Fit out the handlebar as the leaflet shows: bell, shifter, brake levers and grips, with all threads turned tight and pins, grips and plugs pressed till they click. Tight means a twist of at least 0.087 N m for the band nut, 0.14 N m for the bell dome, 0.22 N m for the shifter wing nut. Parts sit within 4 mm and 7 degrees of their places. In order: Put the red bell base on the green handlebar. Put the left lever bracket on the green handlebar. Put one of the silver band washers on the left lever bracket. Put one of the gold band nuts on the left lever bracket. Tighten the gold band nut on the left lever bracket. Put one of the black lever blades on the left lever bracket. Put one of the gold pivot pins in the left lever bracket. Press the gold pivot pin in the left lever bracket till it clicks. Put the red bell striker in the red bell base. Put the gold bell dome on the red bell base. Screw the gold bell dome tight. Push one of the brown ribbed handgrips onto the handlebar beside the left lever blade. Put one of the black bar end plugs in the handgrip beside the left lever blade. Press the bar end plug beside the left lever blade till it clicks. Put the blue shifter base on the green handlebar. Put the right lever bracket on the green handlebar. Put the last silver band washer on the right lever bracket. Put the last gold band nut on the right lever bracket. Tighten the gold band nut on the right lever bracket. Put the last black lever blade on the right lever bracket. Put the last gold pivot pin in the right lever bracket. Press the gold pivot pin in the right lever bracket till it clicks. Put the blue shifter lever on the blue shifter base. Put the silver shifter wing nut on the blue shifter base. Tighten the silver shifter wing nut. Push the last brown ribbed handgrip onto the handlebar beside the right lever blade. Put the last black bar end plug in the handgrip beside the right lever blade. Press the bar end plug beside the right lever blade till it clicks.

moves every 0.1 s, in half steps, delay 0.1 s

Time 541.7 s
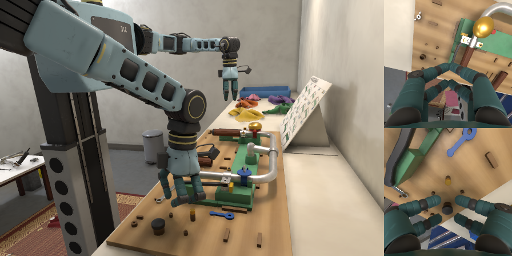C515 R488573366488599494544500410020t519482609i519518609m481518609r481482609e444478330 L541538510500600500494500400000t519507628i519497626m481495626r481506627e485477564

Lt500485492i500521485m500521485r500478485
Lt500491496i500513492m500513492r500486492
Lt500497499i500504498m500504498r500495497
Lt500503502i500495503m500495503r500505502
Lt500504502i500495503m500495503
Li500496502m500496502r500504502
Lt500495498i500506497m500506497r500494498
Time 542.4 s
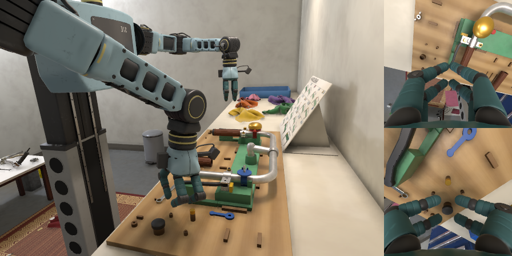C515 R488573366488599494544500410020t519482609i519518609m481518609r481482609e444478330 L541538510500600500494500400001t519511630i519493628m481492629r481510628e485477564

R500502503 Lt500482490i500524484m500525484r500476485
R504510504 Lt500473482i500536471m500536471r500463471
R505520506 Lt500478485i500530475m500531475r500469475
R510534508 Lt500484491i500523484m500523484r500476484
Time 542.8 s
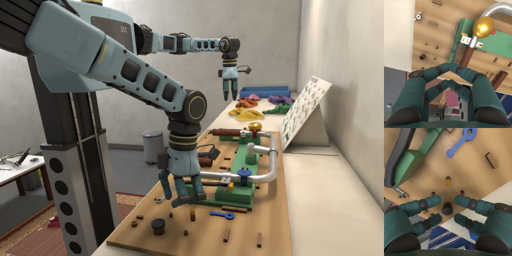C515 R489574366488599494544500410020t519482609i519518609m481518609r481482609e445478330 L541538510500600500494500400000t519507628i519498626m481496626r481506627e485477564

R512542508 Lt500490495i500514491m500515491r500485491
R510544508 Lt500496499i500506497m500506497r500493497
R507540507 Lt500503502i500496502m500496502r500503502
R503530506 Lt500504502i500495502m500495502r500504502
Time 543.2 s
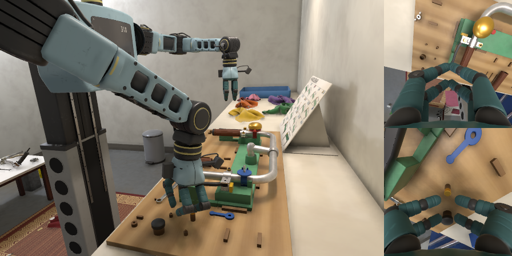C515 R490580367487599494544500410020t519482609i519518609m481518609r481482609e448481332 L541538510500600500494500400000t519508629i519496626m481495627r481507628e485477564

R500520503
R500512503 Lt500494497i500507496m500508496r500492496
Lt500481489i500525484m500525484r500474484
Lt500473481i500536470m500536470r500463470
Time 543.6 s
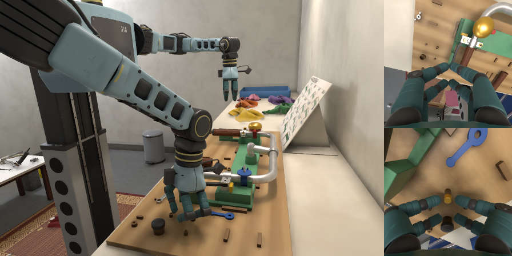C515 R491583367488599494544500410020t519482609i519518609m481518609r481482609e450483333 L541538510500600500494500400000t519508629i519496627m481495627r481507628e485477564

Lt500478485i500530476m500531475r500469475
Lt500484491i500522484m500523484r500476483
Lt500490495i500514491m500515491r500485490
Lt500496499i500506497m500506497r500493496
Lt500503502i500496502m500496502r500503501
Rt500505500i500495500m500495500r500505500 Lt500504502i500495503m500495503r500504502
Lt500503501m500496502
Rt500505500i500495500m500495500 Lt500493496i500509495m500509495r500490495
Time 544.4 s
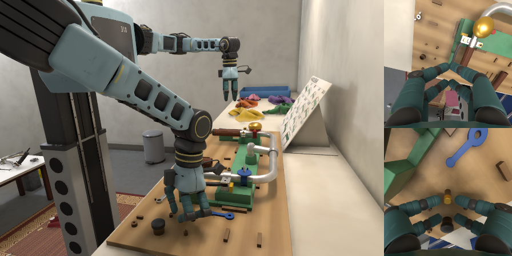C515 R491583367488599494544500410018t519483609i519517609m481517609r481483609e450483333 L541538510500600500494500400000t519510630i519494628m481493628r481509628e485477564

Rt500505500i500495500m500495500r500505500 Lt500480489i500526482m500527482r500473483
Rt500501500i500495500m500495500r500505500 Lt500473482i500535469m500536469r500464470
Ri500501500m500495500 Lt500479486i500529476m500529476r500470476
Rt500499499m500495500r500505500 Lt500485491i500521485m500522484r500478484
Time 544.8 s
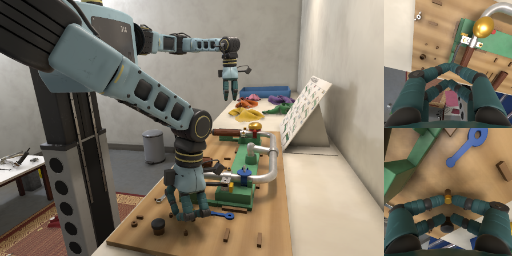C515 R491583367488599494544500410009t519488610i519513610m481511609r481489609e450483333 L541538510500600500494500400000t519507628i519497626m481496627r481506627e485477564

Rm500495500r500505500 Lt500492495i500513492m500513491r500486491
Lt500498499i500504498m500504497r500495497
Rt500503499i500496498m500498498r500501499 Lt500504502i500495502m500495502r500505502
Rt500505497i500492496m500495495r500504496 Lt500504502i500494502m500495502r500505502
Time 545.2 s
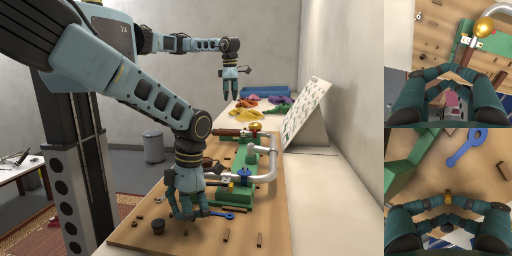C515 R491583367488599494544500410011t519487609i519514609m481506610r481493609e450483333 L541538510500600500494500400000t519508628i519497626m481495627r481506627e485477564

Rt500507495i500489493m500492492r500508492 Li500495502
Rt500506496i500491494r500507494 Lt500493497i500509496m500510496r500490496
Ri500491494m500492494r500507494 Lt500480489i500527483m500527483r500473483
Rr500507495 Lt500472482i500536470m500537470r500463470
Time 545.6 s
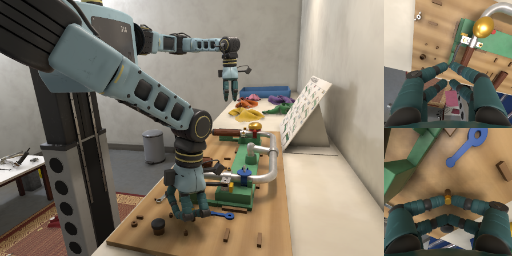C515 R491583367488599494544500410007t519489608i519512608m481505607r481494607e450483333 L541538510500600500494500400000t519510629i519494627m481493628r481509628e485477564

Lt500478486i500529477m500530476r500470476
Lt500484491i500521485m500522484r500477484
Lt500491495i500513492m500514491r500485491
Lt500497499i500504498m500505497r500494497
Lt500503502i500495502m500496502r500504502
Lt500504502i500494502m500495502r500505502
hold
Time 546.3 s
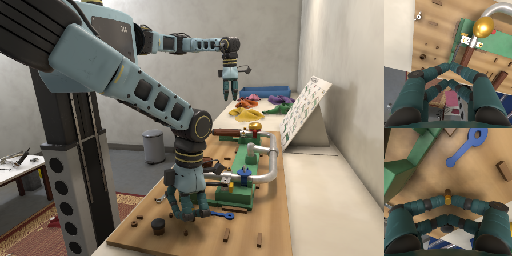C515 R491583367488599494544500410007t519489608i519512608m481505607r481494607e450483333 L541538510500600500494500400000t519509629i519495627m481494628r481508628e485477564

R499496501 Lt500493497i500509496m500510495r500490495
R499490501 Lt500480489i500527483m500527482r500473482
R500482503 Lt500472482i500536470m500536470r500463470
R500474506 Lt500478486i500529477m500530477r500470477
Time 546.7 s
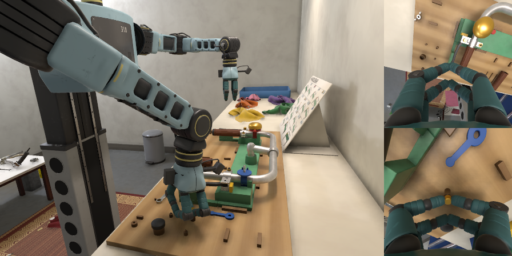C515 R491582367488599494544500410007t519489608i519512608m481505607r481494607e449483333 L541538510500600500494500400000t519507628i519497626m481496627r481506627e485477564

R502466509500502500500 Lt500484491i500521485m500522485r500477485
R509458513500510500500e496476496 Lt500490495i500513492m500514492r500486492
R522444524500524500500e501474499 Lt500497499i500504498m500505498r500495498
R536434540500540500500 Lt500503502i500495502m500496502r500504502
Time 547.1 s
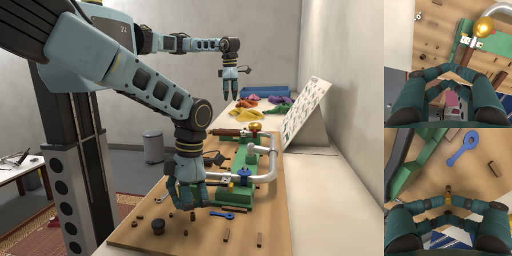C515 R492577368488599495542500409007t519489608i519512608m481505607r481494607e449481332 L541538510500600500494500400000t519507628i519497626m481496627r481506627e485477564

R554436556500560500500 Lt500504502i500495503m500495502r500504502
R568448571500576500500 Lt500503501i500496502
R579470580500586500500 Lt500493496i500509495m500510495r500490495
R577488581500586500500 Lt500480488i500527482m500527482r500473482
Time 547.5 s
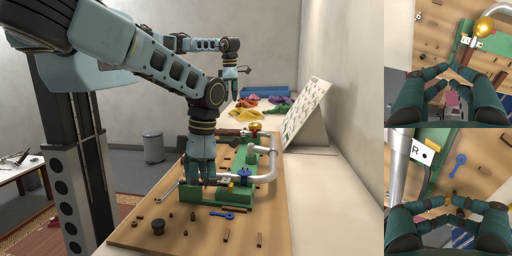C515 R500567376487599499510500401007t519489608i519512608m481505607r481494607e453477335 L541538510500600500494500400002t519511630i519493628m481492629r481510629e485477564

R563502569499572501500 Lt500473481i500536469m500536469r500464469
R547506552500554500500 Lt500478486i500529476m500529476r500470476
R528506531500532500500 Lt500485492i500522485m500522485r500478485
R512504516 Lt500491496i500514492m500513492r500486492
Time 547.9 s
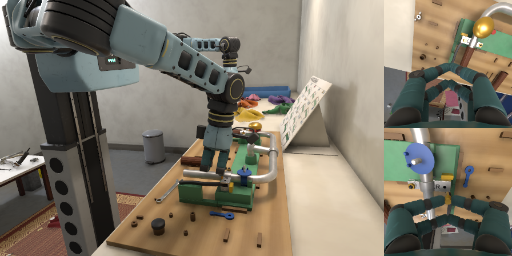C515 R510567386486599504472500404007t519489608i519512608m481505607r481494607e463480343 L541538510500600500494500400000t519507628i519498626m481496626r481506627e485477564

Lt500497499i500505497m500505497r500495497
Lt500503502i500495502m500495502r500505502
Lt500504502i500495502m500495502r500505502
Li500496502r500504502
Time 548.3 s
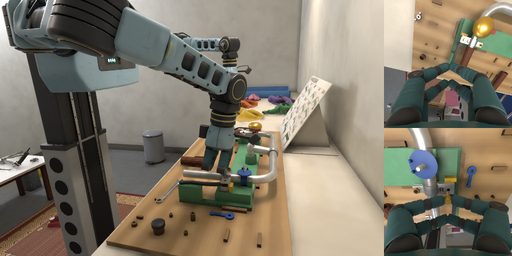C515 R511567388487599504468500405007t519489608i519512608m481505607r481494607e464480344 L541538510500600500494500400000t519509629i519495627m481493628r481508628e485477564

Lt500492496i500511494m500511494r500489494
Lt500479488i500528481m500528481r500471481
Lt500473481i500535470m500536470r500463470
Lt500481488i500526480m500527480r500473480
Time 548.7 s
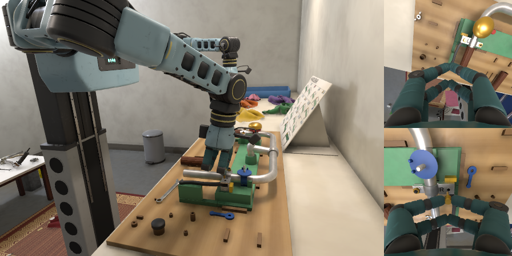C515 R511567388487599504468500405007t519489608i519512608m481505607r481494607e464480344 L541538510500600500494500400000t519507628i519498626m481496626r481505626e485477564

Lt500487493i500518488m500519488r500481488
Lt500494497i500509494m500511494r500489494
Lt500500501i500501500m500502500r500498500
Lt500504502i500494503m500495503r500505503
hold
Lt500501500i500498501m500499500r500501500
Lt500487493i500518489m500518489r500482489
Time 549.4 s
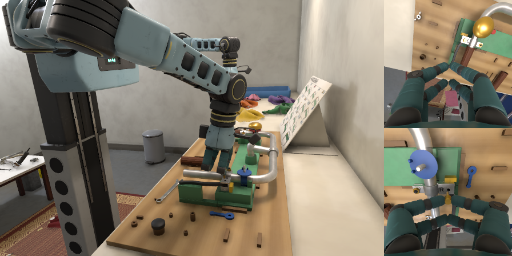C515 R511567388487599504468500405007t519489608i519512608m481505607r481494607e464480344 L541538510500600500494500400002t519511630i519493628m481492629r481510629e485477564

R501502501497500503500 Lt500476485i500532475m500533475r500467475
R503504500 Lt500476483i500532471m500533471r500467471
R501508499494500503500 Lt500482489i500524481m500525481r500474481
R501508499 Lt500489494i500516489m500517488r500482489
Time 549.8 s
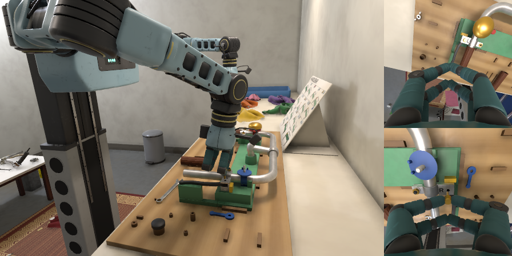C515 R512567387486599503468499405007t519489608i519512608m481505607r481494607e465480345 L541538510500600500494500400000t519507627i519498625m481496626r481506626e485477564

R500510500496500501500 Lt500495498i500508496m500509495r500491495
R500510503 Lt500501501i500499501m500500501r500500501
R498510504 Lt500504503i500494503m500495503r500506503
R498510504 Lm500495502r500505502
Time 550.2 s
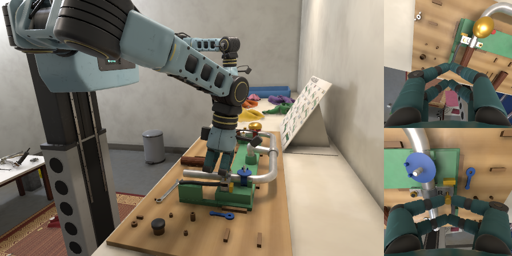C515 R512569387485599501468497405007t519489608i519512608m481505607r481494607e465481346 L541538510500600500494500400000t519509629i519496627m481494628r481507628e485477564

R499512501 Lt500501500i500498500m500499500r500501500
R499512501 Lt500487493i500518489m500518489r500481489
Lt500475484i500533475m500533474r500466475
R499508501 Lt500476483i500533472m500533471r500467472
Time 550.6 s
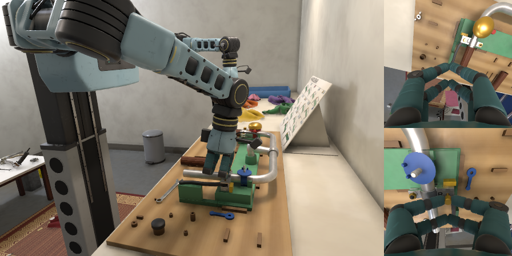C515 R512570387485599501468496405006t519489608i519511608m481505607r481494607e466482346 L541538510500600500494500400000t519507628i519497626m481495627r481506627e485477564

Lt500482489i500524482m500525481r500475481
R499506501 Lt500488494i500516490m500517489r500483489
Lt500495498i500508496m500509495r500491495
Lt500501501i500499501m500500501r500500501
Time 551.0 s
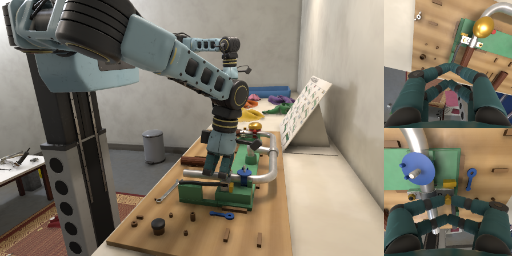C515 R512571387485599501468496405006t519489608i519511608m481505607r481494607e466482346 L541538510500600500494500400000t519507628i519498625m481496626r481506626e485477564

Lt500504502i500494503m500494503r500505503
Lm500495502
Lm500497501
Lt500488494i500516491m500517490r500483490
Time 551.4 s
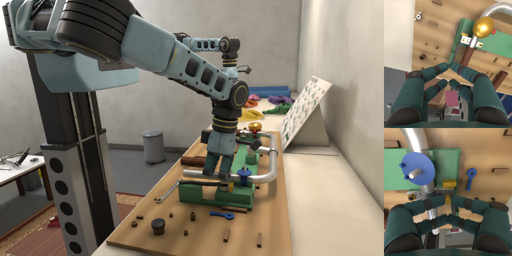C515 R512571387485599501468496405007t519489608i519511608m481505607r481494607e466482346 L541538510500600500494500400002t519511630i519493628m481491629r481510629e485477564

Lt500476485i500532476m500533476r500467476
Lt500474482i500534470m500534470r500465470
Lt500482488i500525480m500526480r500474480
Lt500488493i500517488m500518488r500481487
Lt500494497i500509495m500509495r500490494
Lt500500501i500500501m500501500r500499500
Lt500504503i500494503m500494503r500505503
Rt500503499i500495497m500496498r500504498
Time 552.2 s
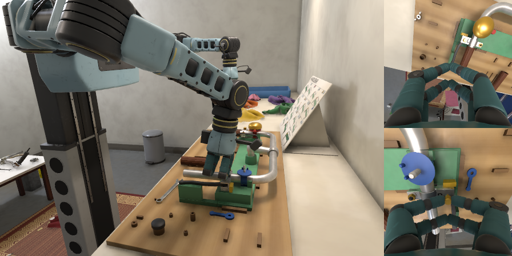C515 R512571387485599501468496405007t519489608i519511608m481505607r481494607e466482346 L541538510500600500494500400000t519508628i519497626m481495626r481507627e485477564

Rt500500499i500500499m500499500r500499500 Lt500502501r500503501
Rt500498500i500502500m500502500r500498500 Lt500489494i500515492m500515492r500484491
Rt500497500i500503500m500504500r500497500 Lt500477486i500531478m500531478r500468478
Rt500497500m500503499r500498499 Lt500474482i500534470m500535470r500465470
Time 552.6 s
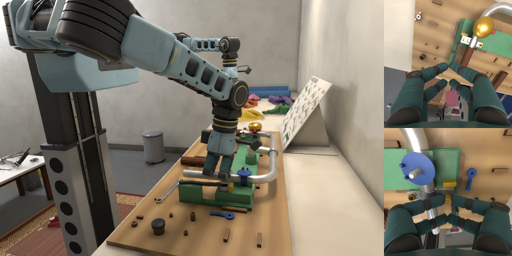C515 R512571387485599501468496405009t519488608i519513608m481506608r481492608e466482346 L541538510500600500494500400000t519509629i519495627m481493628r481508628e485477564

Lt500481488i500526479m500527479r500473479
Rt500501500i500499500m500505500r500496500 Lt500487493i500518487m500520487r500481487
Rt500501501i500499500m500505501r500496501 Lt500493496i500510494m500511493r500489493
Rm500505501r500496501 Lt500499500i500501499m500502499r500498499
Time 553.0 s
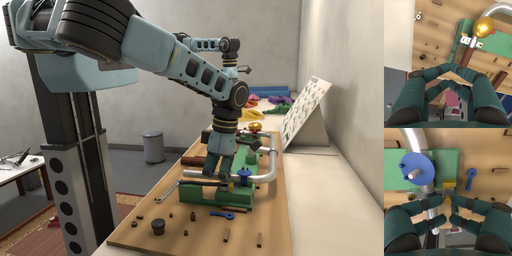C515 R512571387485599501468496405013t519486608i519514608m481511608r481489608e466482346 L541538510500600500494500400000t519507628i519497626m481496627r481506627e485477564

Ri500500501 Lt500505503i500494503m500495503r500506503
Lt500504502
Lr500504502
Rr500499501 Lt500489494i500515492m500515491r500484491
